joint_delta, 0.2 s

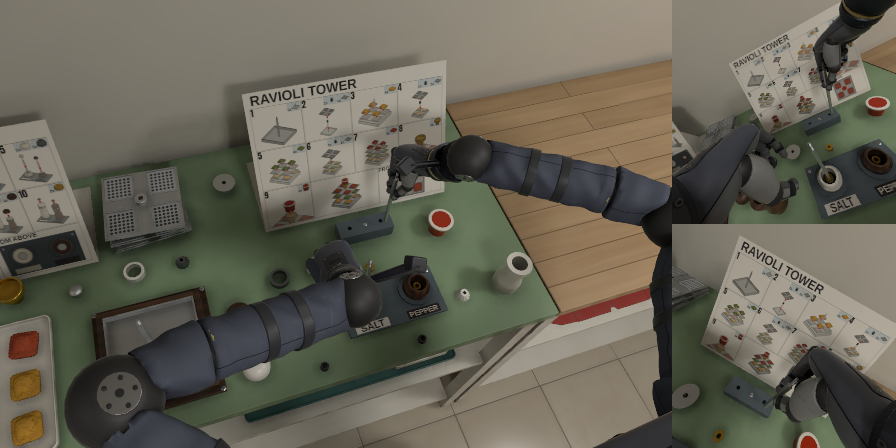R joints 97 34 -101 85 74 -54 64, 661 -107 160, -5 23 -97, 100 0 -5, 0, tips 14 35 124, 17 50 125, 6 44 66, -10 40 59, -21 40 53. L joints 109 33 -111 120 57 -65 105, 512 46 166, 3 -21 -98, -100 -5 -2, 19, tips 15 -23 124, 16 -71 126, 7 -44 74, -10 -40 66, -22 -39 59. Torso joints 708. Base. Camera 158 266 1015, 46 -24 -85, -35 -93 7

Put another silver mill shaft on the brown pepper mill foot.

R508561509605498501475500t502512497i501495497m500500498r500501498l500501498 L500500500500500499500501t500500500i500500500m500500500r500500500l500500500
